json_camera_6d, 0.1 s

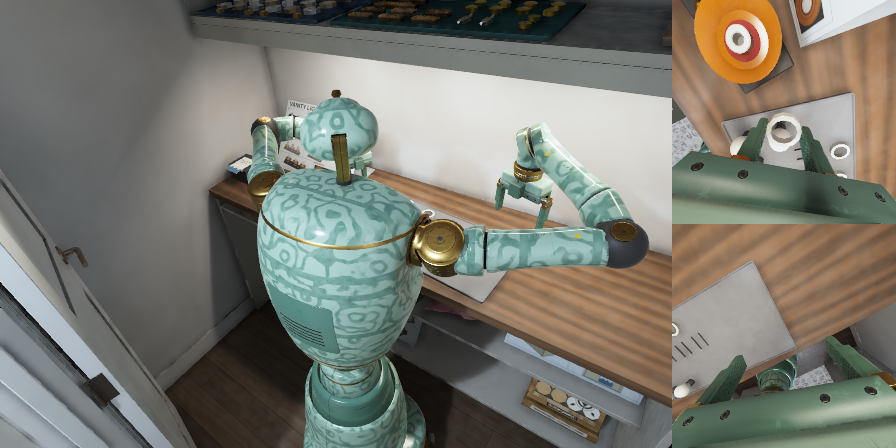R 474 -23 1042, 9 78 61, 56 47 -68, 110. L 78 -155 1476, 11 78 62, 93 -30 21, 45. Base. Camera 1772, -10 -77 -63
{"right": {"position": [0.474, -0.023, 1.042], "rotation": [0.825, -0.407, 0.391, 0.556, 0.471, -0.685], "gripper": 0.110}, "left": {"position": [0.078, -0.155, 1.476], "rotation": [-0.348, -0.556, 0.755, 0.931, -0.298, 0.209], "gripper": 0.045}, "base": [0.000, 0.000, 0.000]}

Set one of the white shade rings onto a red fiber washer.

{"right": {"position": [0.474, -0.023, 1.042], "rotation": [0.825, -0.408, 0.391, 0.556, 0.470, -0.685], "gripper": 0.110}, "left": {"position": [0.029, -0.167, 1.500], "rotation": [-0.420, -0.534, 0.734, 0.902, -0.335, 0.273], "gripper": 0.037}, "base": [0.000, 0.000, 0.000]}
